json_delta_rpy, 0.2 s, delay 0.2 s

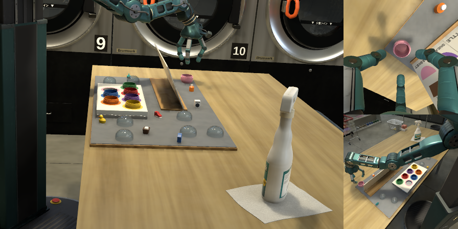R 327 576 118, 0 0 -100, -70 -72 0, 66, tips 0 -41 153, 36 21 152, -35 20 152. Base. Camera 1205 -1396 560, -41 86 -31, 89 45 8

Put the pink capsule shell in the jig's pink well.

{"arm": {"position": {"x": -0.2, "y": -0.2, "z": -16.1}}}
